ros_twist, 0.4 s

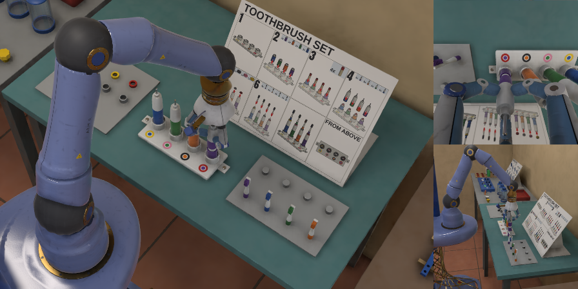R 446 -80 958, -1 0 -100, 50 86 0, 19, tips 0 -18 132, 15 9 132, -15 8 132. Base. Camera -285 -560 2186, 48 31 -82, 58 -81 4

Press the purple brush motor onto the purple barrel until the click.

twist: {linear: {x: 0.001, y: -0.001, z: -0.028}, angular: {x: 0.00, y: 0.00, z: 0.00}}
gripper: {position: 0.005}
thumb: {thumb_x: 0.000, thumb_y: 0.000, thumb_z: 0.000}
index: {index_x: 0.000, index_y: 0.000, index_z: 0.000}
middle: {middle_x: 0.000, middle_y: 0.000, middle_z: 0.000}
cmd_vel: {linear: {x: 0.000, y: 0.000}, angular: {z: 0.000}}
